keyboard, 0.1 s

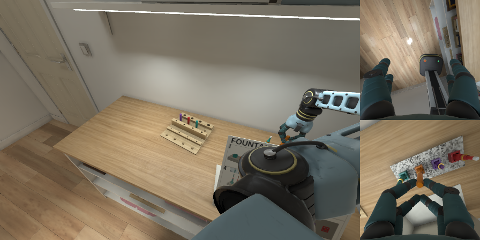R 493 488 420, 0 100 0, 74 0 -68, 9, tips 19 -12 131, 19 13 132, -19 6 130, -19 -6 130. L -477 294 81, 0 100 0, 70 0 72, 112, tips 19 66 131, 19 -66 131, -19 -66 131, -19 66 131. Base. Head -46 41. Camera 634, 0 66 75, 100 0 0

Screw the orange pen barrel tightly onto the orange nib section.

R> a2 w4 e12 x9
